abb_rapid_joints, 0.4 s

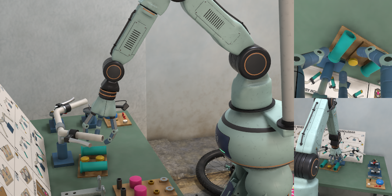R joints 0 32 109 2 17 -90, 526 -2 84, 26 1 -97, 4 100 2, 59, tips 0 -38 147, 33 19 147, -32 19 147. Torso joints 289. Base. Camera 575 1471 733, -14 -93 -33, -99 16 -1
MoveAbsJ [0.4,32.4,108.7,1.9,16.8,-89.6], vmax, fine, tool0;
g_MoveTo 59.4;
Set_thumb [0.0,-37.9,147.0];
Set_index [32.6,19.0,146.7];
Set_middle [-32.4,18.8,146.8];
Set_torso [289.0];
Set_base [0.0,0.0,0.0];

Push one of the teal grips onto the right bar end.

MoveAbsJ [0.1,33.4,107.0,-0.1,18.9,-87.5], vmax, fine, tool0;
g_MoveTo 59.7;
Set_thumb [0.0,-38.1,147.0];
Set_index [32.5,19.2,146.7];
Set_middle [-32.5,18.9,146.8];
Set_base [0.1,0.0,0.0];
